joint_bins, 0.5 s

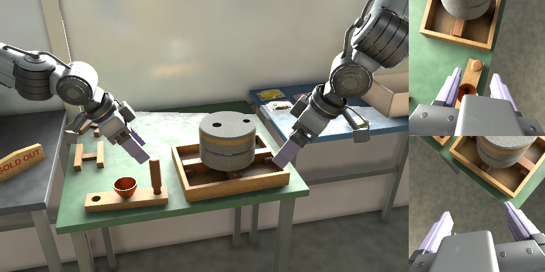R joints -49 72 -79 114 52 -2 11, -101 -298 907, 33 33 -89, 72 -69 1, 94. L joints 28 36 -125 119 16 -47 17, 36 7 873, 2 -51 -86, -100 -4 0, 54. Torso joints 597. Base. Camera -728 40 1346, 84 -20 -51, -25 -97 -2

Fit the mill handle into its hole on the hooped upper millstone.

128 128 128 128 128 128 128 255 124 120 132 116 124 131 133 146 128 128 128 128
